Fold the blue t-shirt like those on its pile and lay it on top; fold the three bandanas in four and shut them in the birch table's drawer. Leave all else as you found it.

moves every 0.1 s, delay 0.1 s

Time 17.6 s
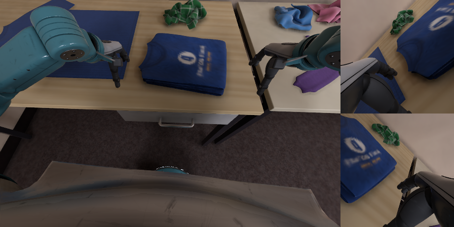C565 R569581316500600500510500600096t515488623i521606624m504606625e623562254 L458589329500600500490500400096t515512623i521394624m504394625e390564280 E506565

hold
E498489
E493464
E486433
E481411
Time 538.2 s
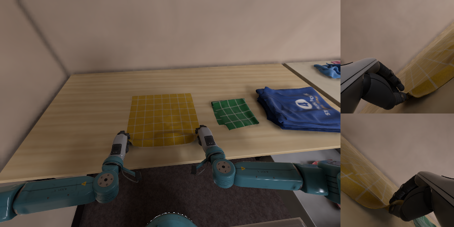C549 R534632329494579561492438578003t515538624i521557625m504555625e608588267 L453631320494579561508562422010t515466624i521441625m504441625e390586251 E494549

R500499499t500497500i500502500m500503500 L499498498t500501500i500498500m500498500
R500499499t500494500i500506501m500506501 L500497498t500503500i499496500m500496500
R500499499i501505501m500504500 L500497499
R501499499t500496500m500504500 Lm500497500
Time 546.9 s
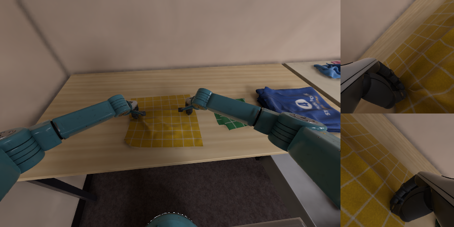C549 R526636365500600499491501600000t515546621i521554623m504554623e584576294 L454636359500600502508502400000t517457622i521444624m504445624e408573279 E494549

Rt500494504i500501502m500500503
Rt501495504m500500503 Lm501505498
Rt501497503i501499501m500499502 Lt501480490i498516493m501505498
Rt501502501i501497501m500496501
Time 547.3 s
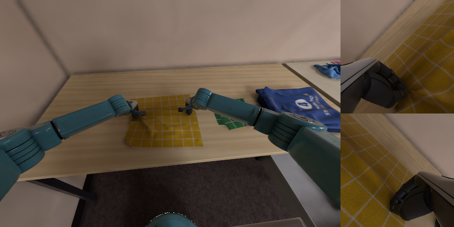C549 R526636365500600499491501600000t515543624i521554625m504553625e584576295 L454636359500600503508502400000t518457622i522444625m504447623e408573279 E494549

Rt500504500i500496500m500496500 Lt501479490
Ri500495500m500495500
Ri500494499m500496500
Rt501511496i499492497m501496498
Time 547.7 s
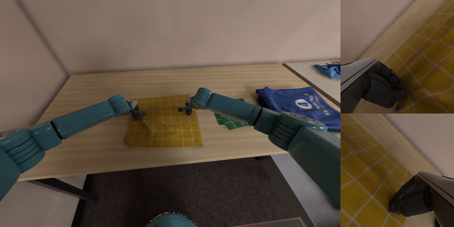C549 R526636365500600499491501600000t515543625i521552626m504550626e584576295 L454636359500600502508502400000t518457622i522443625m504447623e408573279 E494549

Rt503522491i498485493m501493496
Rt504530487i498481491m501491495
hold
Ri499482491
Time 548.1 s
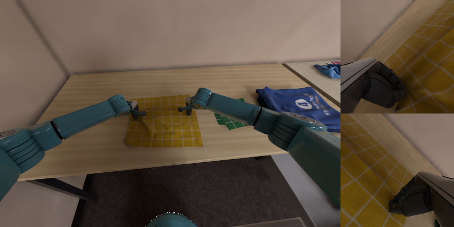C549 R526636365500600499491501600000t514544625i520550626m505548625e584576295 L454636359500600502508502400000t518457622i522443625m504447623e408573279 E494549

Rt504528487
Rt504529487i498480491m500490495
Lm500505498
hold
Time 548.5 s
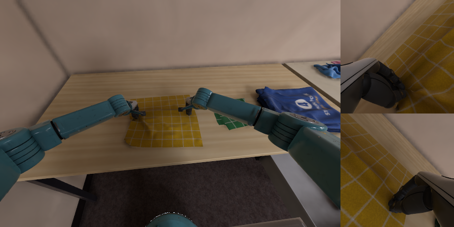C549 R527636365500600499492501600000t514546625i522550626m505547625e584576295 L454636359500600502508502400000t518457622i522443625m504447623e408573279 E494549

Rt504530486i496480490
hold
R500501500t504526488i497483492m501492495
R500499499500501500500t503512495i498493497m500499498
R500497499501501500500t501500499i499498499m500503500
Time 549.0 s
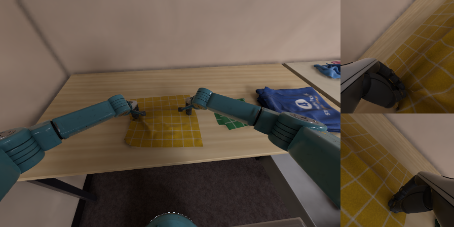C549 R526636365500600499492501600000t515546625i522552626m506548625e584576294 L454636359500600502508502400000t518457622i522443625m504447623e408573279 E494549

R501496500t500489500i500502498m499510501
R500495500501501500500t500495500i499501499m499505500
R500494499501501500500t500491500i500509501m499508501
R500495498t500497500i500505501m499503500
